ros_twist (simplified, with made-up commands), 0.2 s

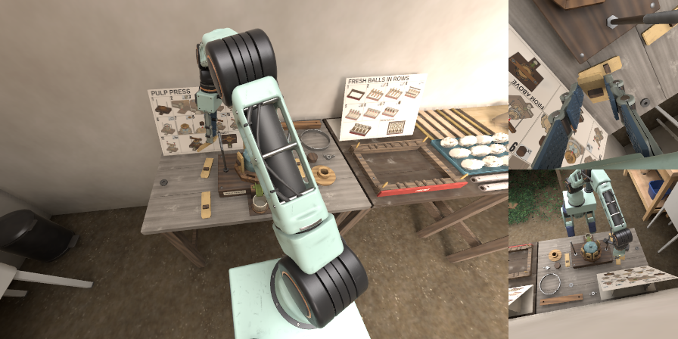R 599 182 174, -11 15 -98, -92 37 16, 35. Base. Camera -6 121 668, 62 -12 -78, -19 -98 0

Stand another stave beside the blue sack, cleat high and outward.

twist: {linear: {x: -0.044, y: -0.171, z: 0.107}, angular: {x: -1.36, y: 0.18, z: -0.01}}
gripper: {position: 0.027}
cmd_vel: {linear: {x: 0.000, y: 0.000}, angular: {z: 0.00}}
